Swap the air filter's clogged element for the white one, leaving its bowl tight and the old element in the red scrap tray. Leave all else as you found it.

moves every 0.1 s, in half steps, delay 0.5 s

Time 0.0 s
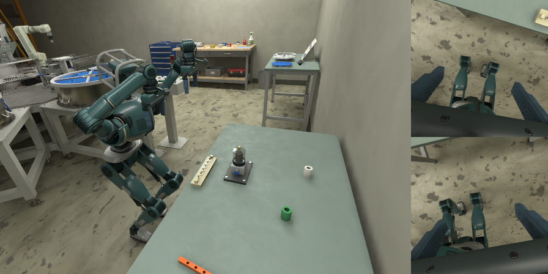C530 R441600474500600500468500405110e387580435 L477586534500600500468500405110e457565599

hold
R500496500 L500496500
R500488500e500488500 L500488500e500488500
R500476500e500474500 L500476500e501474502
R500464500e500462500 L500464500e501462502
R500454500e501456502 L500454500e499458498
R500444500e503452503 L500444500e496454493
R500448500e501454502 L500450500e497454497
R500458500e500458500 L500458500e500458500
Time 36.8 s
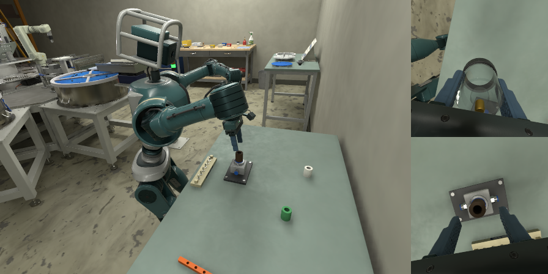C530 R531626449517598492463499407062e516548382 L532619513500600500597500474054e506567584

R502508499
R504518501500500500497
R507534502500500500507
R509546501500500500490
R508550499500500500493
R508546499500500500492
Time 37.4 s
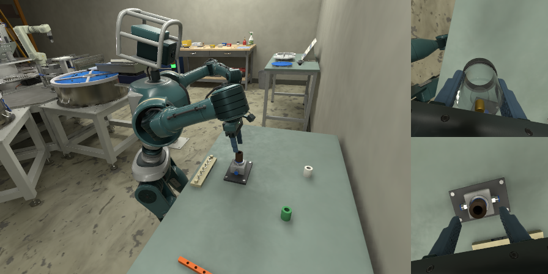C530 R531626449517598493463500407062e516549382 L532619513500600500597500474054e506567584

R506534498
R502520499
R500510500
hold
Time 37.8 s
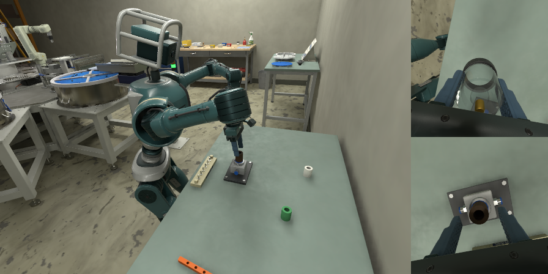C530 R532634449517598493463500407054e519554384 L532619513500600500597500474054e506567584

hold
R500500500500500500460
R500500500500500500460
R500500500500500500460
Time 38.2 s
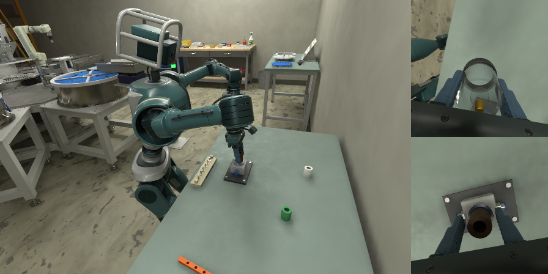C530 R533641449517598493463499407050e521557385 L532619513500600500597500474054e506567584

R500500500500500500461
hold
hold
hold
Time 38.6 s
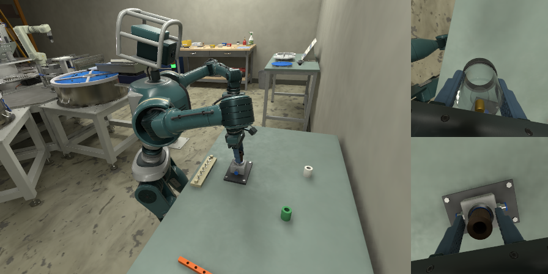C530 R533641449517598493463499407039e521557385 L532619513500600500597500474054e506567584

hold
R500488500
R500476500e491480497
R500458500
R500446500
R500450500
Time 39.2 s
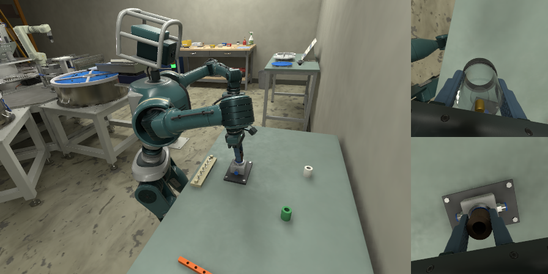C530 R533641449517598493463499407032e521557385 L532619513500600500597500474054e506567584

R500468500
R500484500
hold
hold
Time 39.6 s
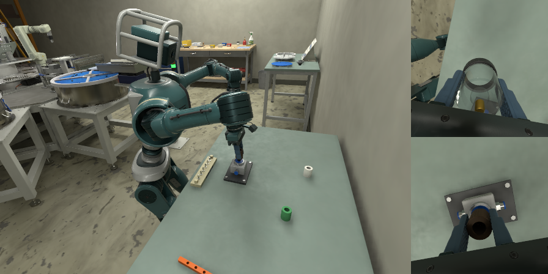C530 R533635449517598493463499407032e518552383 L532619513500600500597500474054e506568584

hold
R500502487
R502502472500504500500
R504502448502508499500
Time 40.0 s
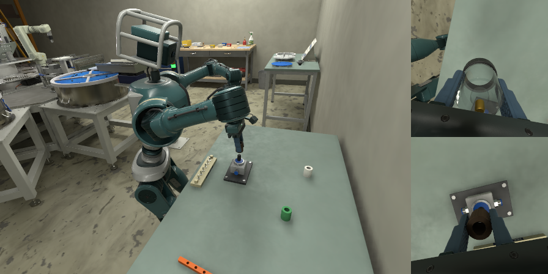C530 R533628449517598493463500407032e517550383 L532619513500600500597500474054e506568584

R505502425499510498500e456512434
R505502406499512498500e439518423
R507502397500514500500e427526418
R508504394498514501500
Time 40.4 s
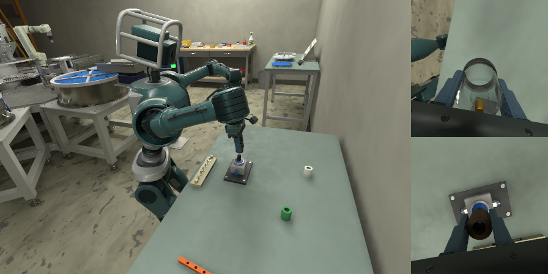C530 R534629447517598493462500407032e516551380 L532619513500600500597500474054e506568584

R508504396498514501500e425552430
R508504394498514501500e420564434
R507504393498516501500e416558443
R507504393498516501500
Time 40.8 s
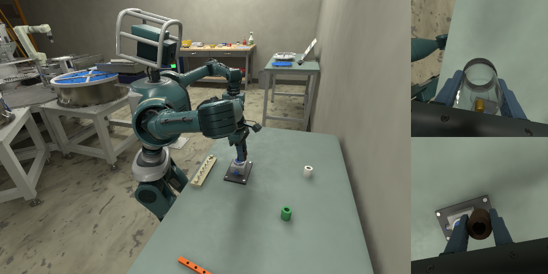C530 R535629428517598492454501411032e503555364 L532619513500600500597500474054e506567584

R508504394498514501500
R508504394499514498500
R507504393499514498500
R508504394498514501500
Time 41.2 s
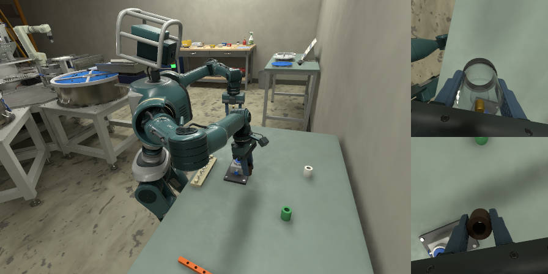C530 R536630406516598490445500416032e486567350 L532619513500600500597500474054e506567584

R508504394498514501500
R508502394498514501500
R506502395498514501500
R506504395499516498500
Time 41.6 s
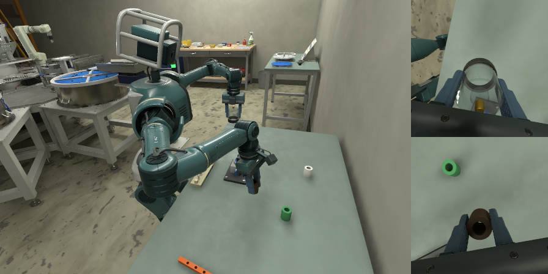C530 R538631383515598489437501423032e470578344 L532619513500600500597500474054e506567584

R508504394499516498500e482516502
R508504394500514500500e492512501
R508502396498514501500
R508504394498514501500
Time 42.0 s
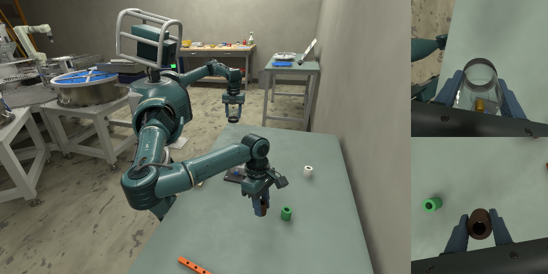C530 R539632360513598487429500429032e462583343 L532619513500600500597500474054e506567584

R508504394497514499500
R508504394497514499500
R508502396497514499500
R508502396500514500500
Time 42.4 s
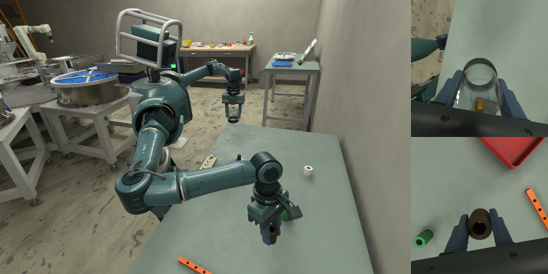C530 R541633338511598486422500438032e460585343 L532619513500600500597500474054e506567584

R510508400500514500500
R510524419497512499500
R509538443497508499500
R505538471
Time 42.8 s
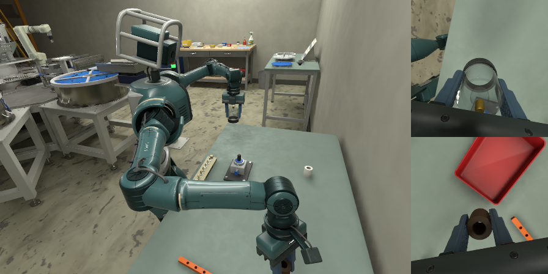C530 R542634315510598484416500446032e464581343 L532619513500600500597500474054e506567584

R503528491
R502514499
hold
hold
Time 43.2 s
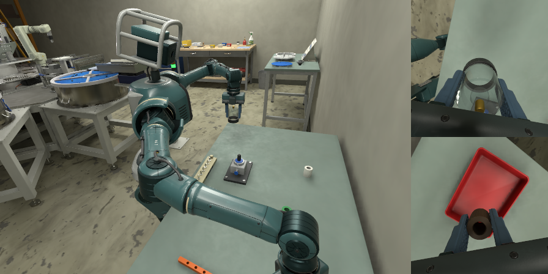C530 R543639298508598483411500454032e475577345 L532619513500600500597500474054e506567584

hold
R501508502
R501520502
R500540500
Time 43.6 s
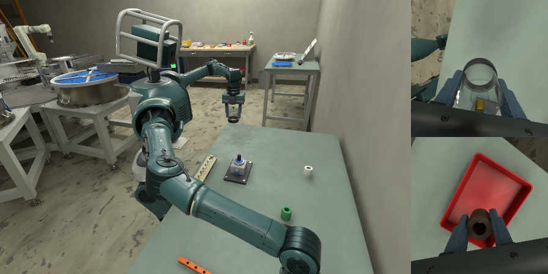C530 R544643296509598483411500454032e476578345 L532619513500600500597500474054e506567584

R500554500
R500556500
R502546499
R500528500
R500514500500500500520
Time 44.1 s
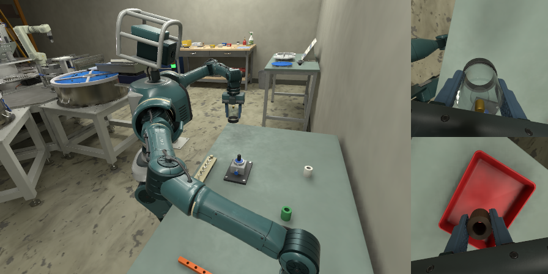C530 R544647297509598483411500454032e477578345 L532619513500600500597500474054e506567584

hold
hold
R500500500
hold
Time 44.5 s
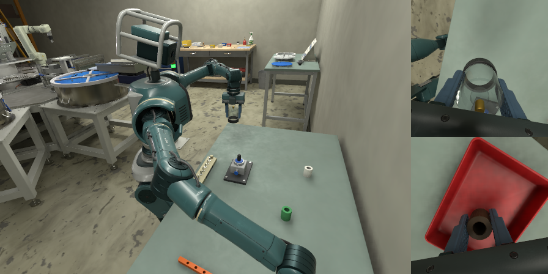C530 R544657296509598483411500454032e480580346 L532619513500600500597500474054e506567584

hold
R500488500
R500470500
R500444500
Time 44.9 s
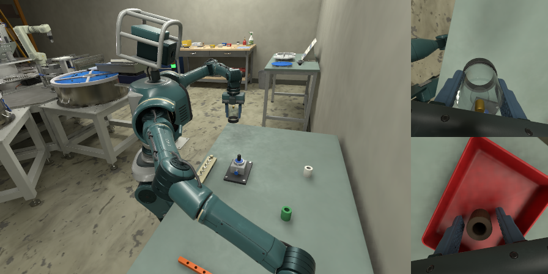C530 R544657296508598483411500454052e481580346 L532619513500600500597500474054e506567584

R502422506
R511416526500496500500
R522424550500490500504
R533452576500484500500
R538482593498482501500
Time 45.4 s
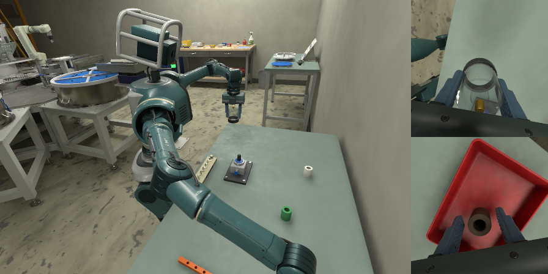C530 R544649296509598483411500454052e478579346 L532619513500600500597500474054e506567584

R543498600498480501500
R543500602500480500500
R543500602500480500500
R544500603499480498500
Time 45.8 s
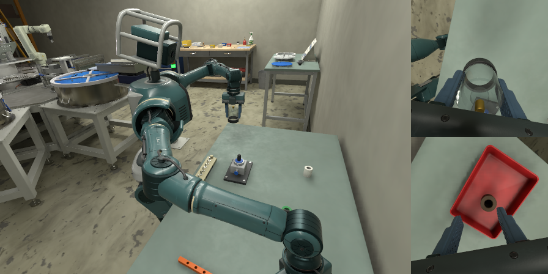C530 R548636306510598484415500448056e474577345 L532619513500600500597500474054e506567584

R543502602499480498500
R543502600502480499505
R545500601502480499500
R543500602499482498500
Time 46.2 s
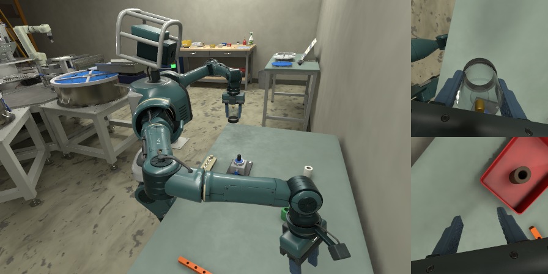C530 R557635328512598484423499436056e476577345 L532619513500600500597500474054e506567584

R543500602499482498500
R543500600500480500500
R543500602500480500500e559484533
R543500602499480498500e558480538
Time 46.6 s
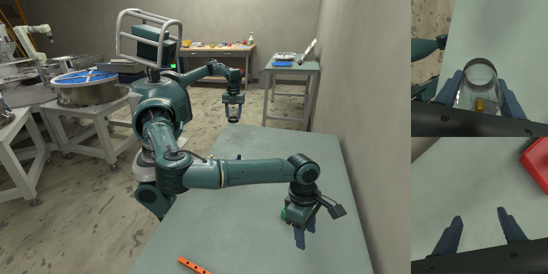C530 R567636349516598486433500426061e484575348 L532619513500600500597500474054e506567584

R543500602499480498500
R543500600501480497500
R543500602501480497500
R543500600499480498505
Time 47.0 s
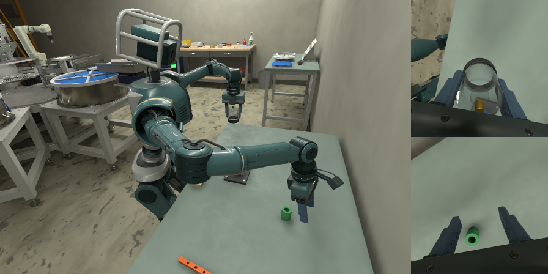C530 R576636371518598487444499417061e496572354 L532619513500600500597500474054e506567584

R544500603500480500500
R543500602500480500500
R543500602499480498500
R543498602501480497500e547498573
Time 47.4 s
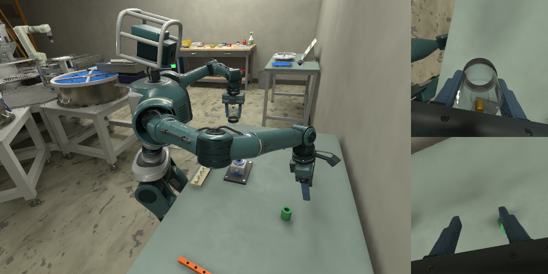C530 R585636393521597490457500410061e508570364 L532619513500600500597500474054e506567584

R542500602501482497500
R540504598499482498500
R535520583499484498500
R527534565501486497500
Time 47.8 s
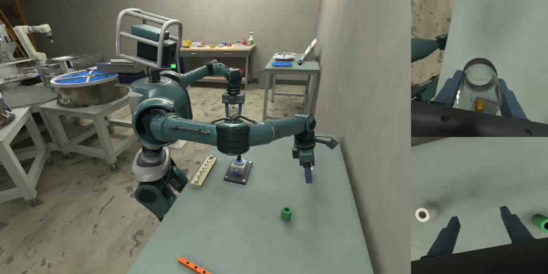C530 R594636414522597493471499404066e520570378 L532619513500600500597500474054e506567584

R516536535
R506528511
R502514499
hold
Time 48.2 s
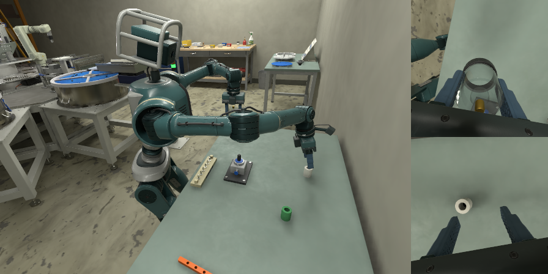C530 R603637435524597496484500401066e529572395 L532619513500600500597500474054e506567584

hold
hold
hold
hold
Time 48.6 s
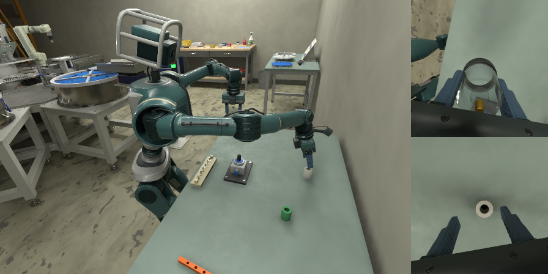C530 R605643439525597497487500401066e531575399 L532619513500600500597500474054e506568584

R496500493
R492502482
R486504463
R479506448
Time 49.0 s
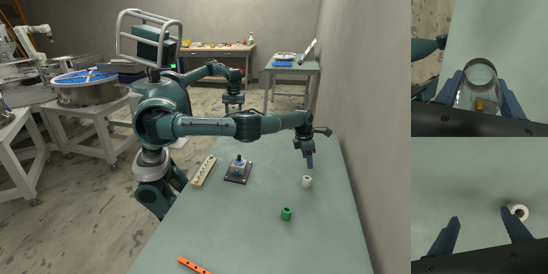C530 R605643439525597497487500401066e531575399 L532619513500600500597500474054e506568584

R473506437
R475510435500500500493
R483526449
R493542466498500501488
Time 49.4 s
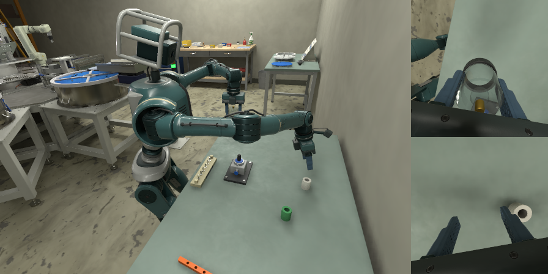C530 R603644434525597497487500401066e529575395 L532619513500600500597500474054e506568584

R501552483
R506550494
R506538500
R504522501
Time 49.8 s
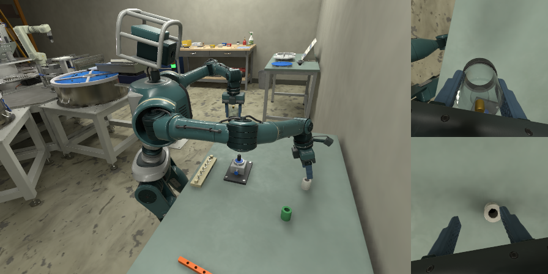C530 R598646423526597497487500401059e524575384 L532619513500600500597500474054e506568584

hold
R500502500502500499503
R500500500500500500460
R500500500500500500460
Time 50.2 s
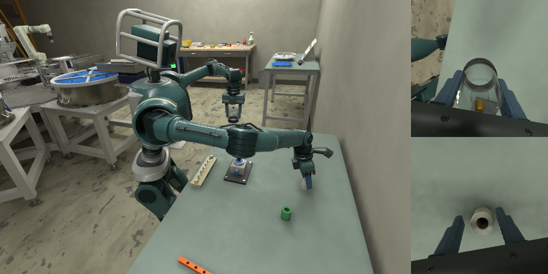C530 R599656421525597496487500401052e525580385 L532619513500600500597500474054e506568584

R500500500500500500460
R500500500500500500460
hold
hold
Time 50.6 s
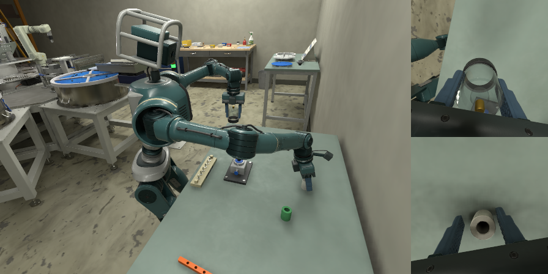C530 R599658421525597497487500401049e525581385 L532619513500600500597500474054e506568584

hold
hold
R500482500
R500460500e496474495
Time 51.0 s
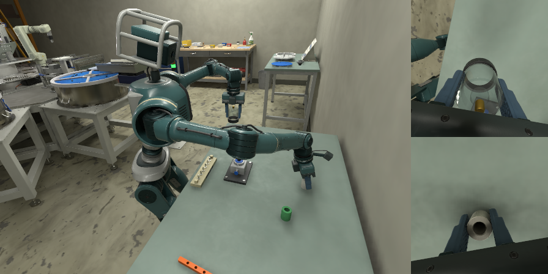C530 R599658421525597496487500401032e525581385 L532619513500600500597500474054e506568584

R494430502e495458491
R487416504
R480428509
R476454510
R483482507
hold
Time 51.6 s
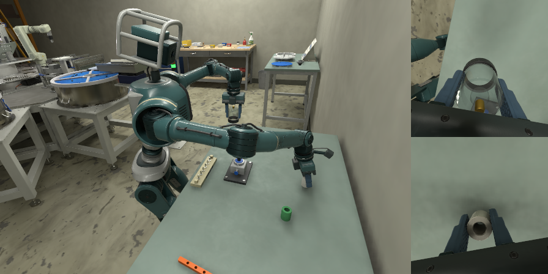C530 R599652421525597496487500401032e524576384 L532619513500600500597500474054e506567584

R500500500
hold
R498500501
R489496506
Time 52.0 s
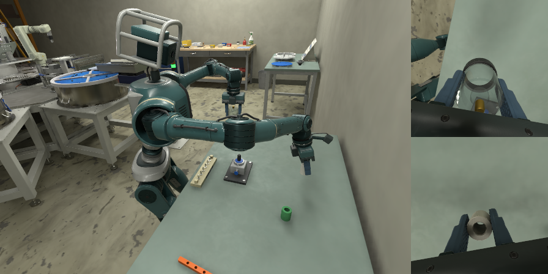C530 R595639422525597496487500401032e522571381 L532619513500600500597500474054e506567584

R476490510
R454480519
R432474530
R417468537
R410466540
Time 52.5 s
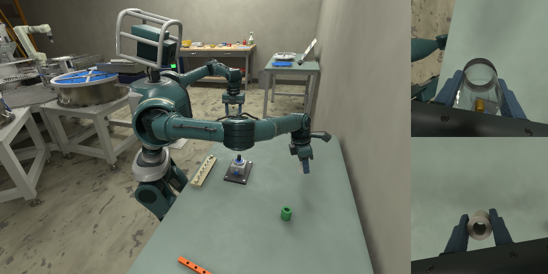C530 R594639423525597497487500401032e522570380 L532619513500600500597500474054e506567584

R404468542
R402474542e487476492
R402482542e491476497
R400488543e497482505
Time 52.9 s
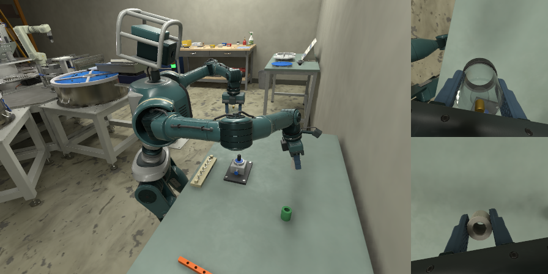C530 R581633429526597496487500401032e518566375 L532619513500600500597500474054e506567584

R399494545e501482510
R401498545
R410504540
R425508535
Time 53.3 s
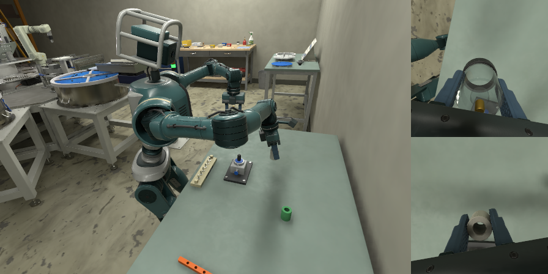C530 R560627438526597496487500401032e515561373 L532619513500600500597500474054e506567584

R454514521
R480518509
hold
R500504500
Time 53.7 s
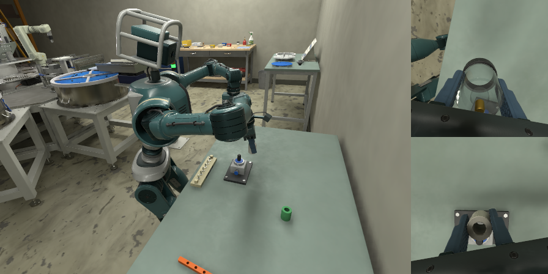C530 R542627446526597497487500401032e516558376 L532619513500600500597500474054e506568584

hold
hold
R500504500
R502510499
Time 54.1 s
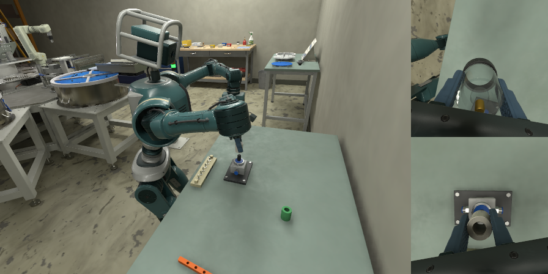C530 R534630449525597497487500401032e518559378 L532619513500600500597500474054e506568584

R502516499
R503520501
R501524502
R500528500
R500530500
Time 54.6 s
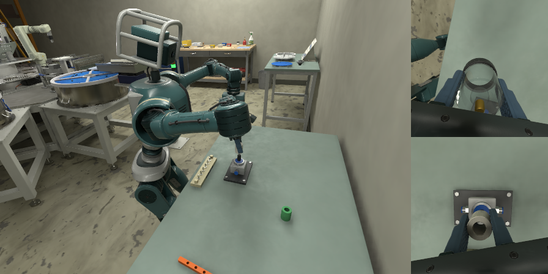C530 R534630449525597497487500401032e518559379 L532619513500600500597500474054e506568584

R500532500
R500526500
R500518500e503502503
hold
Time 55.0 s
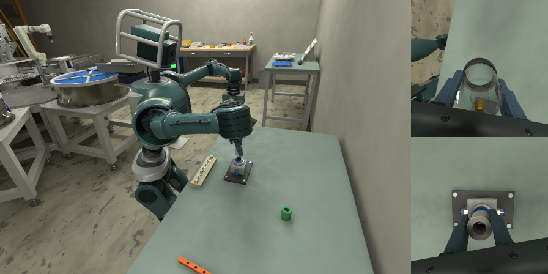C530 R534635449525597496487500401032e519562379 L532619513500600500597500474054e506568584

hold
hold
R500506500500500500520
hold
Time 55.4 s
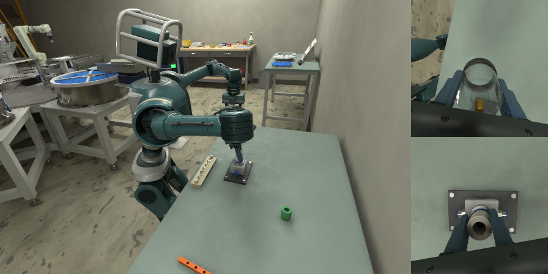C530 R534641449525597496487500401032e521564380 L532619513500600500597500474054e506568584

hold
hold
hold
hold
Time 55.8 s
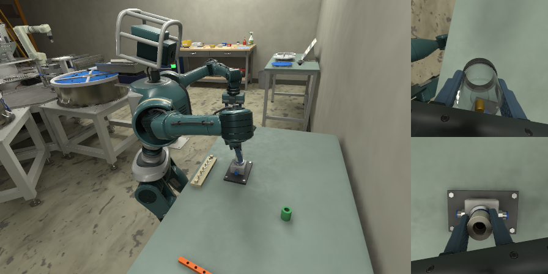C530 R534641449525597496487500401036e521564380 L532619513500600500597500474054e506568584

R500494500
R500484500
R500464500500500500506
R500442500
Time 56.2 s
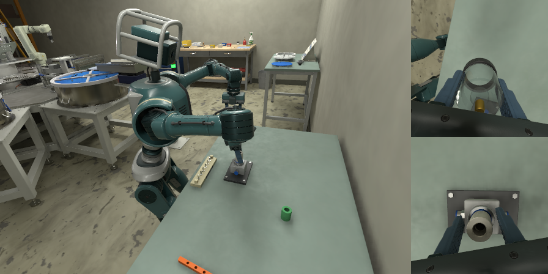C530 R534642449525597496487500401052e521564380 L532619513500600500597500474054e506568584

R508430491501504502509
R522428478501512504500
R538442462502522506500 L500500494
R553466449502530508500 L501500483500502500500
R559484441501534508500 L500500462500504500500
